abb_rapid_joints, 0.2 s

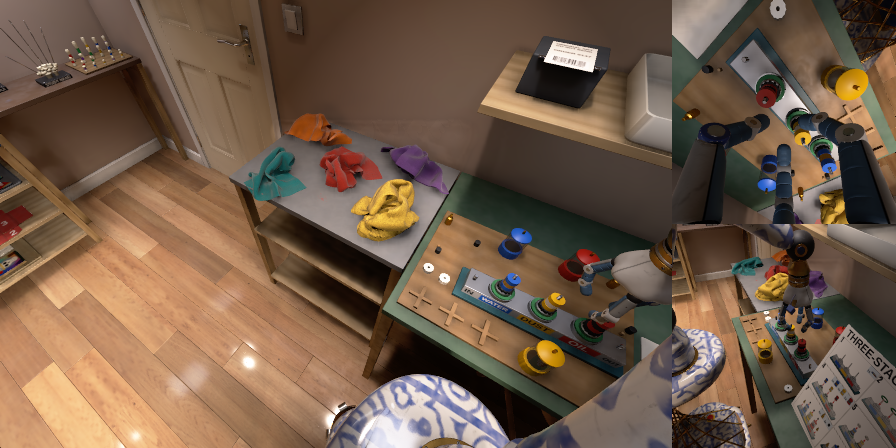R joints -4 16 -24 105 7 60 -133, 467 -113 159, 1 0 -100, -36 93 0, 38, tips 0 -27 147, 24 14 147, -23 13 146. Torso joints 463. Base. Camera 4 191 682, 53 34 -78, 54 -84 0
MoveAbsJ [-4.3,15.9,-23.5,105.0,7.4,60.0,-133.2], vmax, fine, tool0;
g_MoveTo 38.3;
Set_thumb [0.0,-27.2,146.8];
Set_index [23.7,13.7,146.8];
Set_middle [-23.3,13.4,146.3];
Set_torso [463.1];
Set_base [0.0,0.0,0.0];

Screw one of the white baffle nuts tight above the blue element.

MoveAbsJ [-9.7,13.2,-20.8,107.1,5.5,60.1,-126.9], vmax, fine, tool0;
g_MoveTo 38.2;
Set_index [23.9,13.9,146.9];
Set_middle [-23.1,12.9,146.2];
